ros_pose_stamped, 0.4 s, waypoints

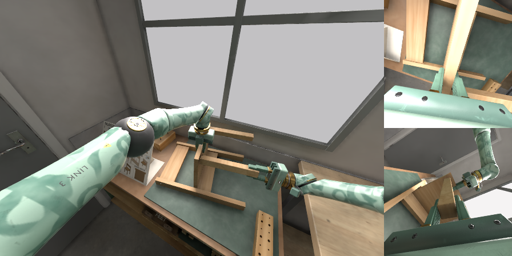R 468 -224 261, 24 97 0, 21 -5 98, 32. L 573 -11 271, 2 0 -100, -23 -97 0, 20. Base. Head 3 36. Camera 120 5 735, 80 5 -59, 6 -100 0
right_pose: {position: {x: 0.4677, y: -0.2243, z: 0.2615}, orientation: {x: 0.162, y: 0.688, z: 0.707, w: 0.009}}
right_gripper: {position: 0.0316}
left_pose: {position: {x: 0.5725, y: -0.0109, z: 0.2711}, orientation: {x: -0.993, y: 0.116, z: -0.011, w: 0.001}}
left_gripper: {position: 0.0198}
base: {forward: 0.0000, left: 0.0000, turn_left: 0.000}
head: {pan: 0.059, tilt: 0.635}

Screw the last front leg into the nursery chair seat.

right_pose: {position: {x: 0.4673, y: -0.2246, z: 0.2629}, orientation: {x: 0.264, y: 0.654, z: 0.701, w: -0.104}}
right_gripper: {position: 0.0615}
left_pose: {position: {x: 0.5727, y: -0.0109, z: 0.2703}, orientation: {x: -0.993, y: 0.117, z: -0.011, w: 0.002}}
left_gripper: {position: 0.0000}
